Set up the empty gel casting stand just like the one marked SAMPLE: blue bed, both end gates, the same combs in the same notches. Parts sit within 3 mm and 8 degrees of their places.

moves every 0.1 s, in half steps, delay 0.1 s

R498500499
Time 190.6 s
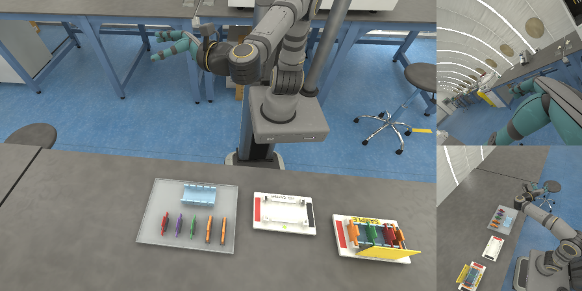C554 R462570374401510493493504600081t513490603i518589604m503590605e554564416

hold
R494496495502496501500
R484488488502492504500
R472478481502486507500
R460468470504478511500
R450458463507470514500
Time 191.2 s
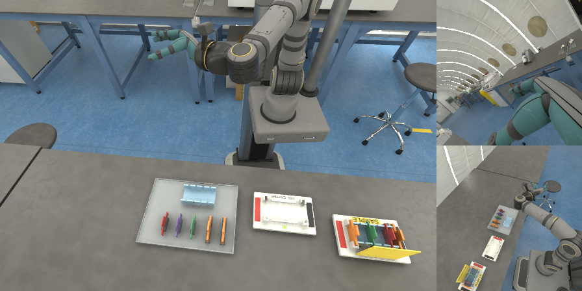C554 R460569373401508490490503599081t513490603i518589604m503590605e554564416

R443450453510464516500
R436442445516456519500
R433434437521450521500
R434430430529446522500
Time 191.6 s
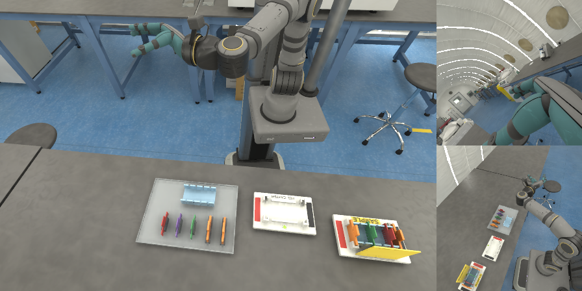C554 R452561366404501473473498596081t513490603i518589604m503590605e553564414

R439430426536442523500
R446438422545438521500
R452450421554436517500
R459470425563436512500
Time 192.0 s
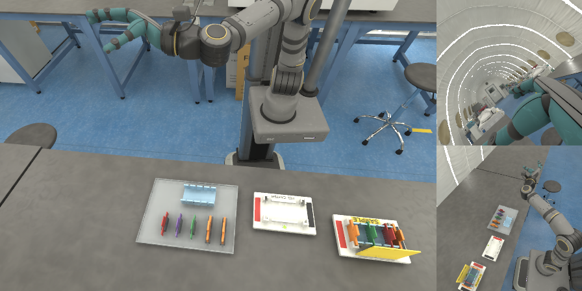C554 R442551354416498445447477582081t513490603i518589604m503590605e552564412

R467494434573438507500
R474522451581440501500e477504493
R479552469587444494500e474504496
R484584491594448483500e470506495
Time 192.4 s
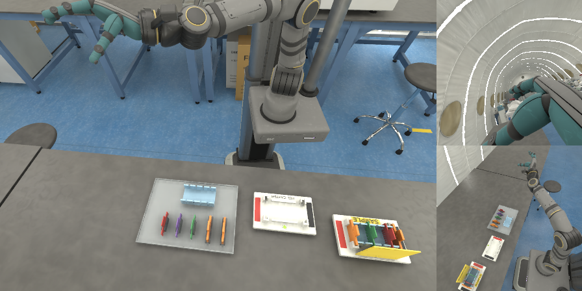C554 R437548342438518423427450547081t513490603i518589604m503590605e549565409

R491612508596450475500
R500644518599450464500
R511674518599448456500
R527706499595438448500e428530461
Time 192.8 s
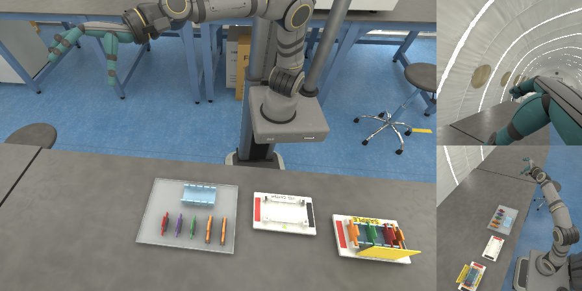C554 R436565341464562430415448497081t513490603i518589604m503590605e544566408

R549730471585422441500e409544453
R567736447566410438500
R582722433542404439500
R589696434518406442500
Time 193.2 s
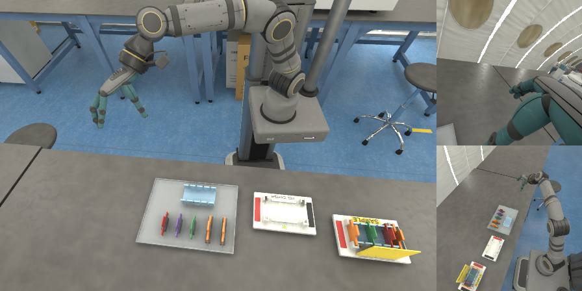C554 R443600340508593463416486447081t513490603i518589604m503590605e532572401

R589664442502412446500
R583632456488420450500
R576604468478430455500
R565580480474442459500
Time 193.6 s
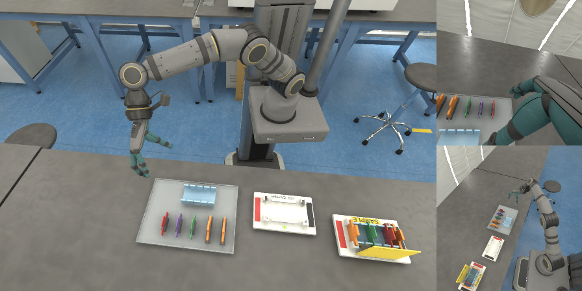C554 R458628331548586485451512414081t513490603i518589604m503590605e517584394

R553560488473452466500
R542542494475464473500
R531530498479472479500
R521518500483482486500
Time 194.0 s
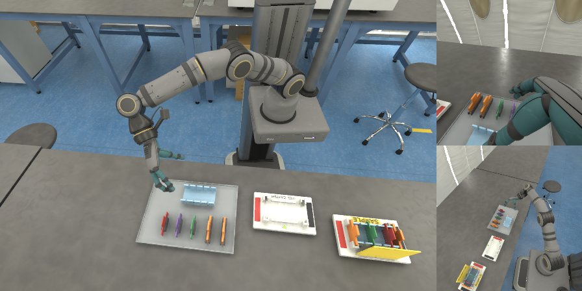C554 R467639329567573491480506402081t513490603i518589604m503590605e509594393

hold
hold
hold
R501500498
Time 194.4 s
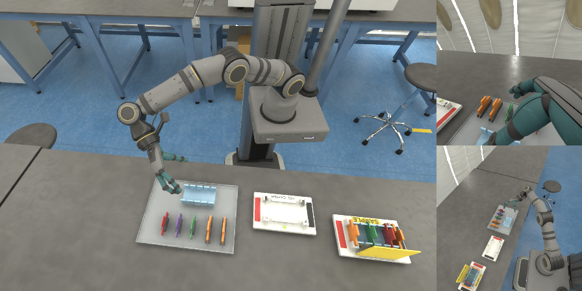C554 R470641329572569491488500401081t513490603i518589604m503590605e506597393

hold
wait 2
R506522500t500501500i500499500m500499500
R511548499t500505501i500495501m500495500
R518578500t500504501i500495501
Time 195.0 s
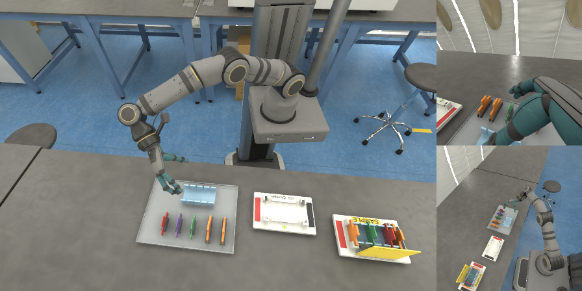C554 R470642329572568491488500401081t513490603i518588605m503589605e506598393

R521596500501498498500t500504501i500497501m500499500
R521592500i500499500m500498500
R518576500t500501500
R513550500502500501500
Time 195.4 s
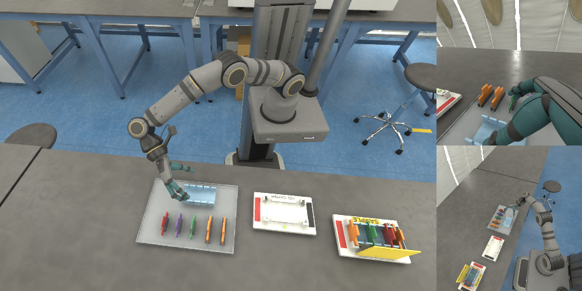C554 R473656329573568492489500401077t513495605i518584605m503585605e506599393

hold
hold
R501502498
hold
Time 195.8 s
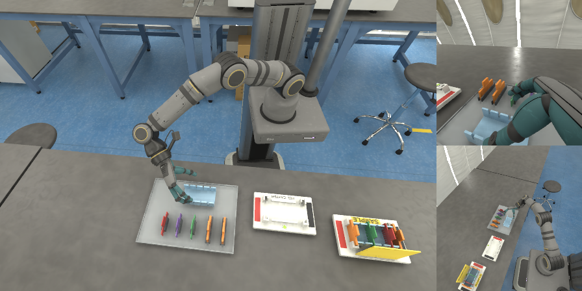C554 R475661329573568492489500401077t513495604i518584605m503584605e505600392

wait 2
R507516498
R515532497
R521552497
R521562497
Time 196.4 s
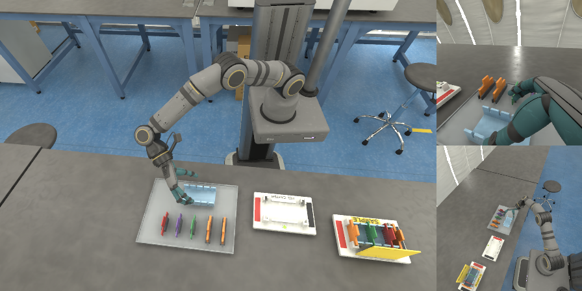C554 R476664329573568492489500401077t513495604i518584605m503584605e505601392

R515560497
R510550498
R504534498
hold
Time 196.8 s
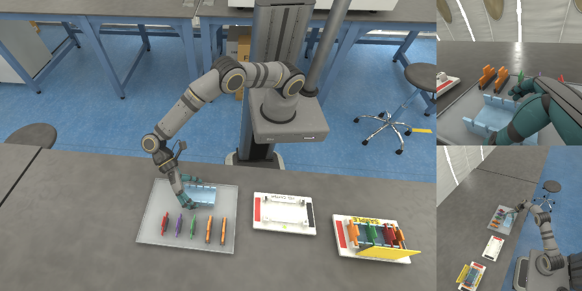C554 R478673328573568492489501401077t513495604i518584605m503584605e504603391

hold
hold
hold
Rt501507500i500496500m500493500
Rt502513500i500492501m500486500
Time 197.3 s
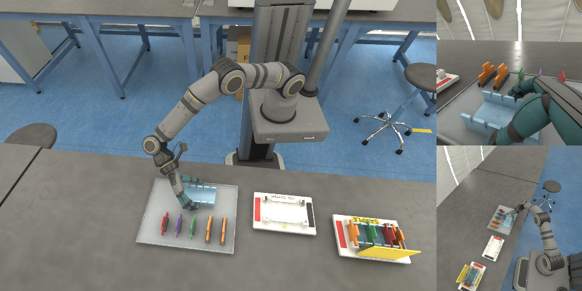C554 R478674328573568492489500401076t513495604i518584605m503584605e504605391

Rt502512500i500492501
Ri500492500
Rt501505500m500495500
Rt501507500i500495499m500492499
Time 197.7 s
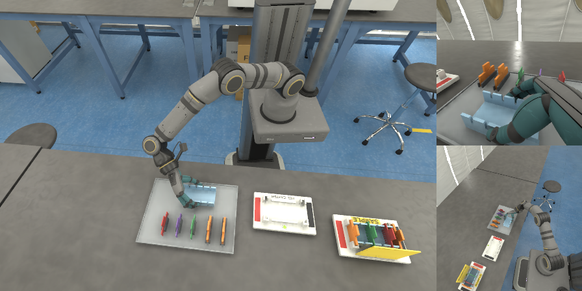C554 R478674328573568492489500401055t515505604i518574606m503573605e504605391

Rt501510500i500494499m500490499
Rt500513499i500492499m500489498
Rt500516499i500491499m500488498
Rt500519499i500490500
hold
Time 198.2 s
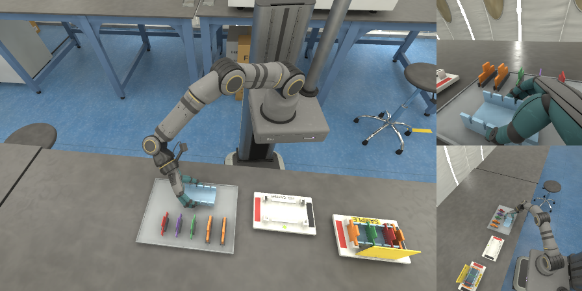C554 R478674328573568492489500401053t516505604i518570605m503570605e504605391

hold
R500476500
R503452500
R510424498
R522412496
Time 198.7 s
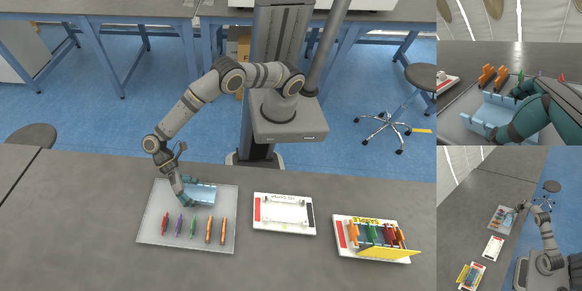C554 R478672328573568492489501401053t516504605i518570605m503569605e504603391

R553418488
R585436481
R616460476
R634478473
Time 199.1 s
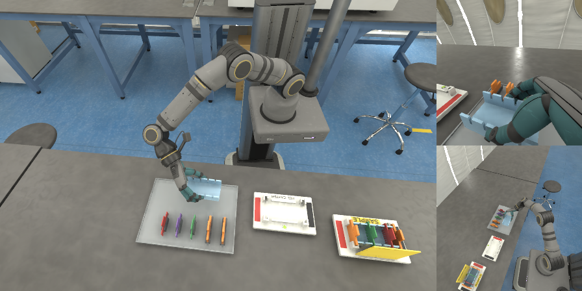C554 R484659327573568492488500401053t516504605i518570605m503569605e510592393

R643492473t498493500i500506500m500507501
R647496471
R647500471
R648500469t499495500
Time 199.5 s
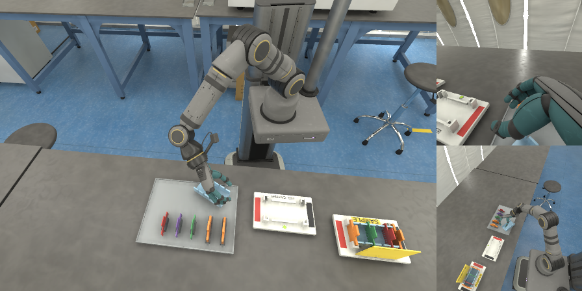C554 R506657322573568492488500401040t514514605i518567605m503567605e521581394

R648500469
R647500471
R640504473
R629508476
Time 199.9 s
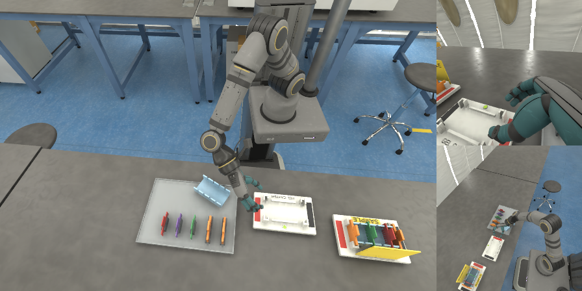C554 R529657317573568492488500401048t514509605i518569605m503569605e530575395

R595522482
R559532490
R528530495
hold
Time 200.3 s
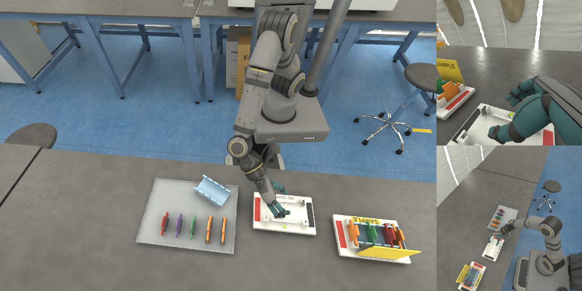C554 R546659314573568492489501401048t514509605i518569605m503569605e535573394

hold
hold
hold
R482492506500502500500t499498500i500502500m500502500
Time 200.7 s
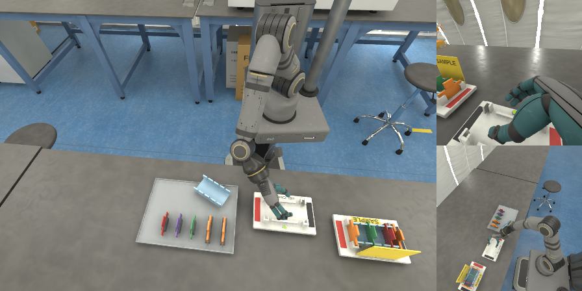C554 R547662314573568492489500401048t514509605i518569605m503569605e534574393

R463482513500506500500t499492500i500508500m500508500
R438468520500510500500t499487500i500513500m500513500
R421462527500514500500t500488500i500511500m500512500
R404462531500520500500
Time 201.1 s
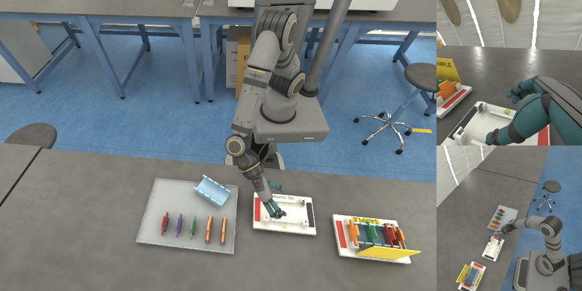C554 R541659316572568490485500401067t513500605i518580605m503579605e534573394

R392468536500524500500
R384480540500528500500i500501500
R377490542500530500500
R373496543500532500500
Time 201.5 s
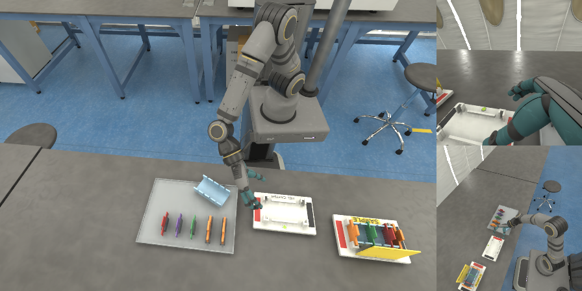C554 R527654321571568482475500403076t513495605i518583605m503584605e535571399

R371498545500532500500
R371500545500532500500
R374502545500530500500
R382514541500528500500
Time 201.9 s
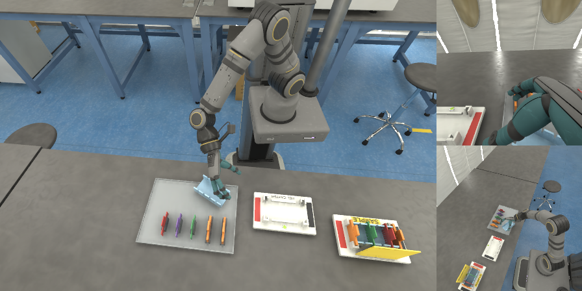C554 R504654328566568468456500410077t513495605i518584605m503584605e531572402

R398528536500522500500
R421536527500516500500
R445534518500510500500
R468524509
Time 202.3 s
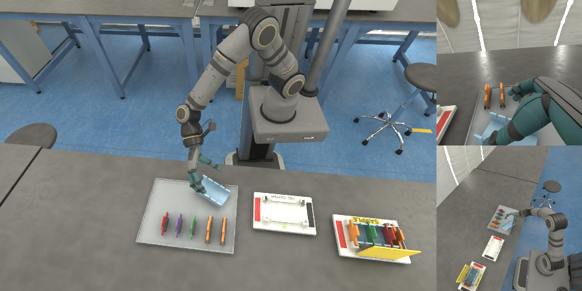C554 R489658333562568461446500416077t513495605i518584605m503584605e524575402

R485514505
hold
hold
hold
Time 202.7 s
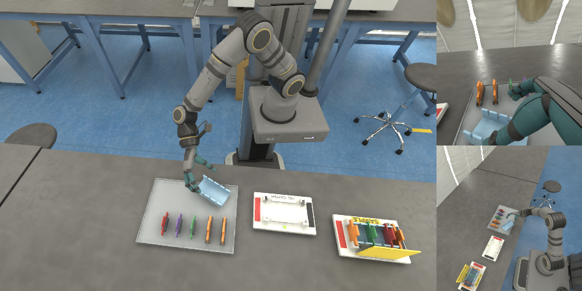C554 R486660335561568460445500417077t513495605i518584605m503584605e521578402

hold
R508514494500502500500
R513532491
R520552489
R522564487
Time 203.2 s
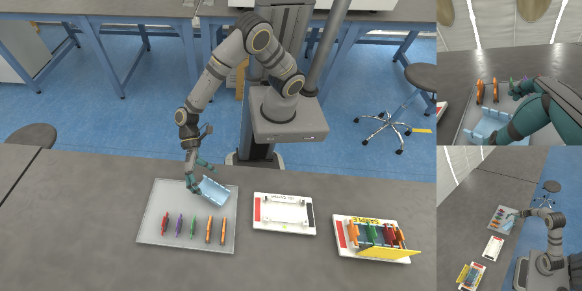C554 R487663334561568459444500417077t513495605i518584605m503584605e521578401

R516562490502500501500
R511552494
R504534498
hold
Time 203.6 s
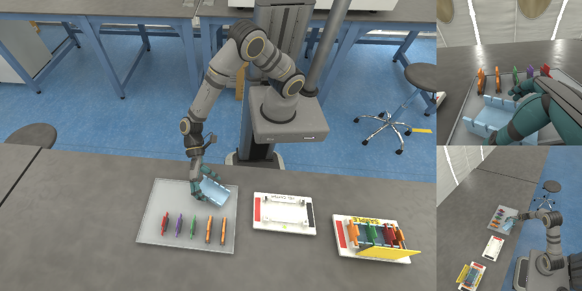C554 R489672332561568459444500417077t513495605i518584605m503584605e517582399

R500508500
hold
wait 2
Rt501506500i500496500m500494500
Rt501510500i500492501m500487500
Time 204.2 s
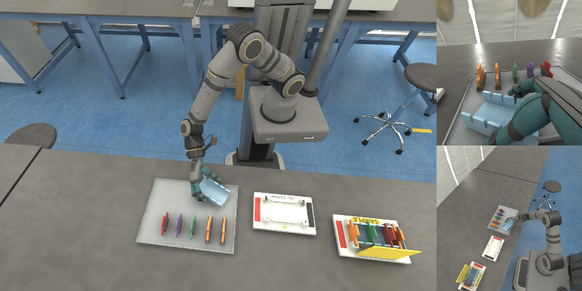C554 R489674333561568459444500417077t513495605i518584605m503584605e516583399

Rt501511500i500492501m500487500
Rt501508500i500492500
Rt501505500
Rt501508499i500496499m501495500
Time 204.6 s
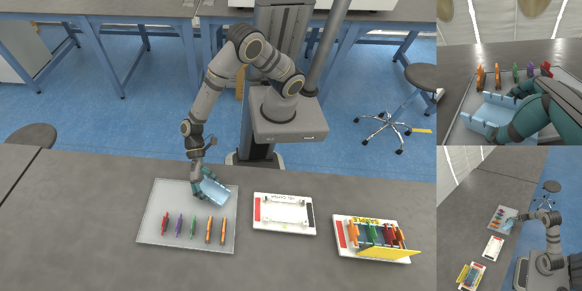C554 R489674333561568459444500417056t514505605i518575606m503572605e516583399

Rt501511499i500495500m501493500
Ri500493499m501492499
Rt501511499i500491499m501490499
Ri500489499m501490498
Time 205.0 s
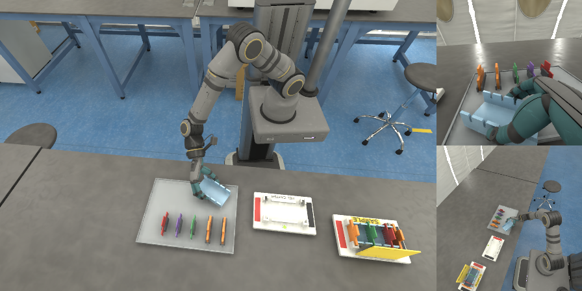C554 R489674333561568459444500417054t515506604i518573605m504571606e516583399

Ri500489499m500490498
hold
hold
R501476498
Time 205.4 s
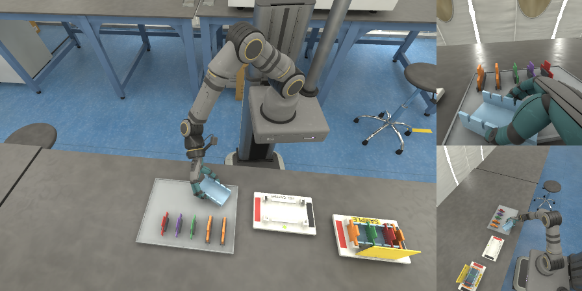C554 R489674333561568459444500417053t516503604i518569605m504568605e516583399

R501450498
R512424495
R528412489499498502500
R561422479499490502500
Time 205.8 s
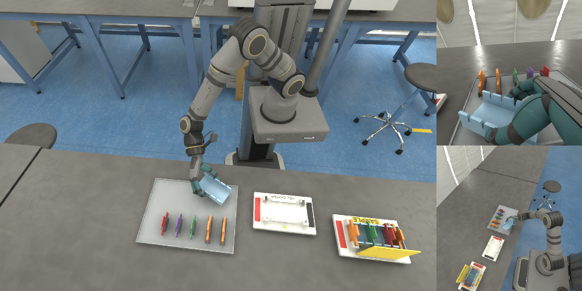C554 R489668332561568459444500417053t516503604i518569605m504568605e519580400

R593444466497480500500
R619468457497466500500
R631486452496458502500
R635494450496452502500
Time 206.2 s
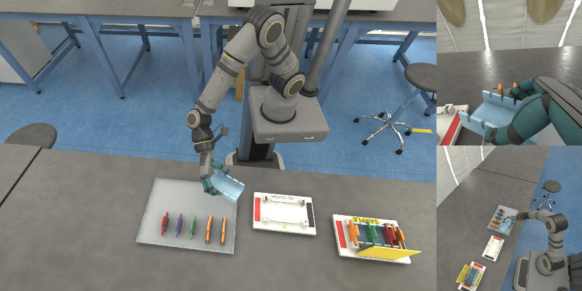C554 R501658328563568464451499413053t516503604i518569605m504568605e528573401

R637498452495450503500
R637498452495450503500
R640498451496454502500
R637502452496466502500
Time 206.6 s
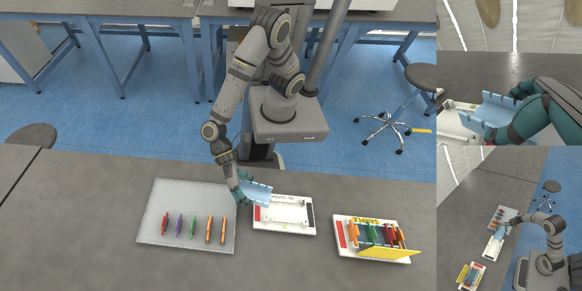C554 R523657321570569480476496403053t516503604i518569605m504568605e531573398

R627508457497478500500
R594522468
R560532480
R529530491
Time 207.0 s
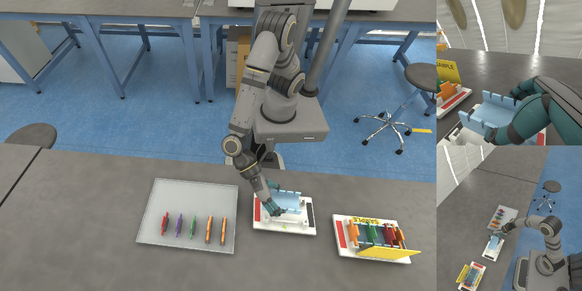C554 R543658314572569489491494401053t516503604i518569605m504568605e534573394

hold
hold
hold
hold
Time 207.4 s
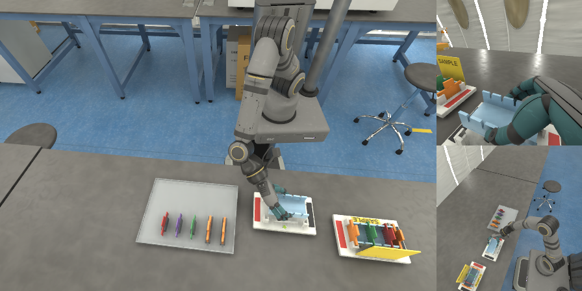C554 R547662313572569490492494401053t516503604i518569605m504568605e533575391

R498510499499498502500
R497520497
R497520497
R497514500
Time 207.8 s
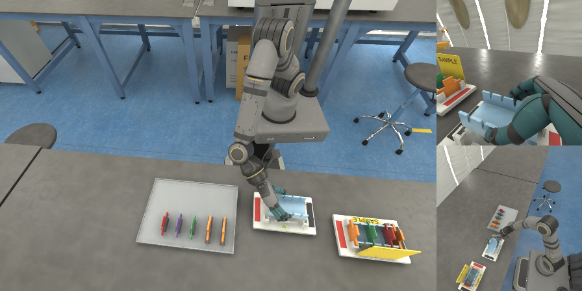C554 R547664313571569490492494401053t516503604i518569605m504568605e532575391

hold
hold
R500500500
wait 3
R498500499502498501500
R498502499
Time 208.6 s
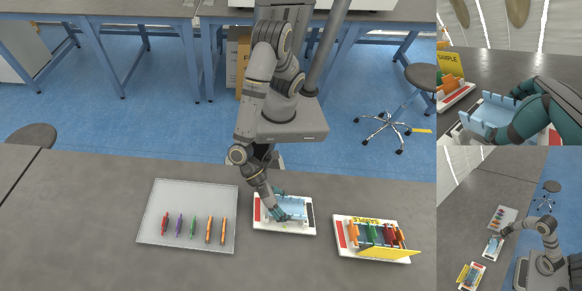C554 R546665313571569490492493401053t516503604i518569605m504568605e532576390

R498504499
R500506500500500500500
R500508500
hold
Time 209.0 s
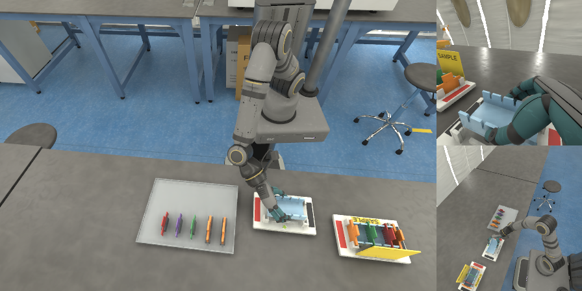C554 R546666313571570491493494400053t516503604i518569605m504568605e531577390

hold
hold
hold
R500504500
R500512500
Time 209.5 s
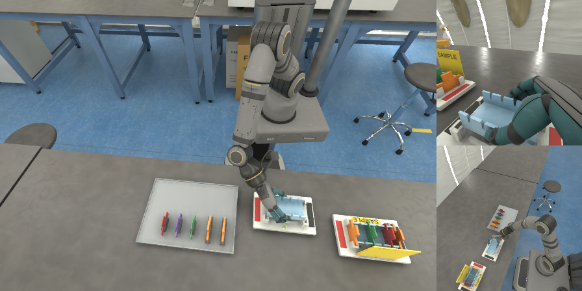C554 R546667313571570491493494400053t516503604i518569605m504568605e531577389

R500520500
R500524500
R500524500e482514493
R500520497
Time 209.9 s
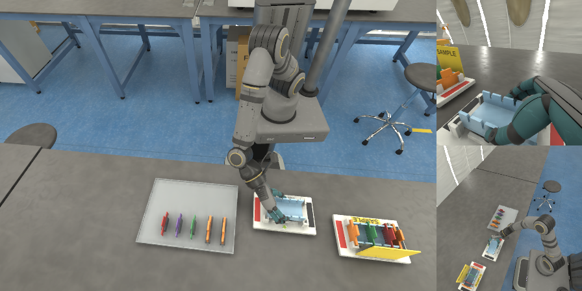C554 R546670313571570491493494400053t516503604i518569605m504568605e530578388

R500512497
hold
hold
Ri499501501m499503500
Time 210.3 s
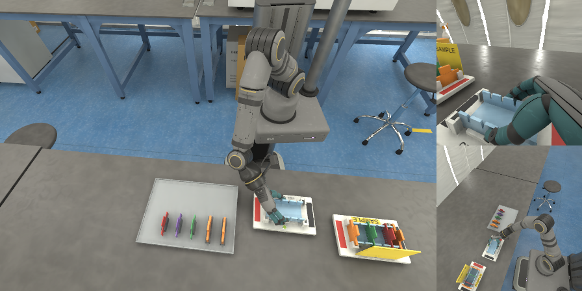C554 R546672313571570491493494400053t516503604i518569605m504568605e528580387

Rm499505500
Rm498506501
Rt500509500m499503501
Rt500502500i500499500m500499500
